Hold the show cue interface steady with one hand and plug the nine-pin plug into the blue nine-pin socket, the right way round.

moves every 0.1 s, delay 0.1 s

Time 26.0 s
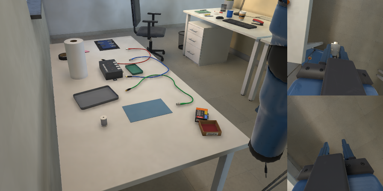C531 R687633527501593536600500497044e684613434 L636641459483591538592500540030e599621381

B498481524
B498475533
B497469540
B497465547
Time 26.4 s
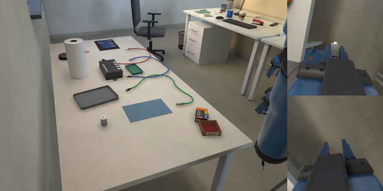C531 R682632531499593536600500504044e686613439 L636641460481591537589500546030e604621380

B497460553
B497456558
B497452563
B497450567
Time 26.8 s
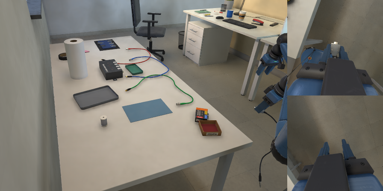C531 R670632540493593535598500520044e689613450 L636641462475591533580500560030e618621378

B497447569
R500500500 B497446571
B497446572
B497447571
